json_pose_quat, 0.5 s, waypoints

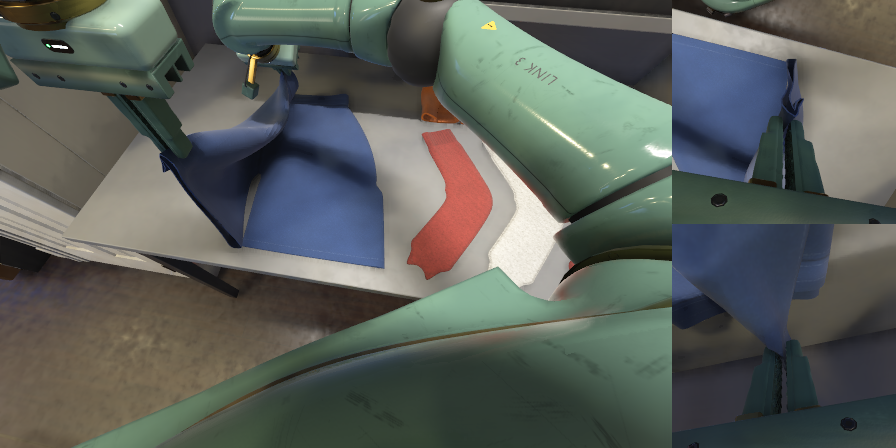R 756 -120 108, 57 -33 -75, 50 86 0, 6. L 418 71 255, -1 0 -100, 50 87 0, 5. Base. Head -21 63. Camera 170 -23 450, 42 -16 -89, -36 -93 0
{"right": {"position": [0.756, -0.120, 0.108], "rotation": [0.341, 0.244, 0.903, -0.093], "gripper": 0.006}, "left": {"position": [0.418, 0.071, 0.255], "rotation": [0.005, -0.259, -0.966, 0.001], "gripper": 0.005}, "base": [0.000, 0.000, 0.000], "head": [-0.369, 1.099]}

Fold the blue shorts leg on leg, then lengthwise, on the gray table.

{"right": {"position": [0.751, -0.139, 0.103], "rotation": [0.345, 0.245, 0.901, -0.093], "gripper": 0.007}, "left": {"position": [0.392, 0.029, 0.235], "rotation": [0.005, -0.259, -0.966, 0.002], "gripper": 0.000}, "head": [-0.366, 1.098]}
